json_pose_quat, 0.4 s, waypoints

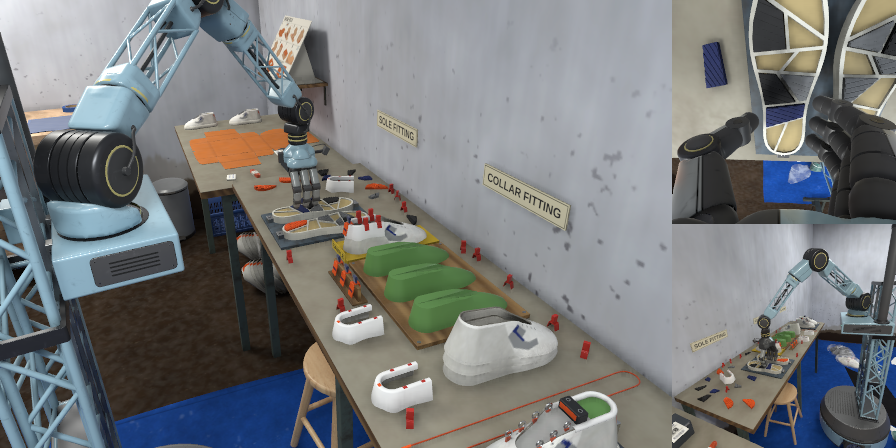R 639 441 79, 0 0 -100, -11 -99 0, 69, tips 0 -47 176, 30 46 178, 0 45 178, -30 44 178. Base. Camera 66 -983 717, 39 81 -44, 89 -45 -3
{"arm": {"position": [0.639, 0.441, 0.079], "rotation": [0.002, -0.998, 0.057, 0.000], "gripper": 0.069, "thumb": [0.000, -0.047, 0.176], "index": [0.030, 0.046, 0.178], "middle": [0.000, 0.045, 0.178], "ring": [-0.030, 0.044, 0.178]}, "base": [0.000, 0.000, 0.000]}

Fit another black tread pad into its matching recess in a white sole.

{"arm": {"position": [0.641, 0.441, 0.081], "rotation": [0.001, -0.998, 0.058, 0.001], "gripper": 0.066, "thumb": [0.000, -0.045, 0.176], "index": [0.030, 0.044, 0.178], "middle": [0.000, 0.043, 0.178], "ring": [-0.030, 0.043, 0.178]}}
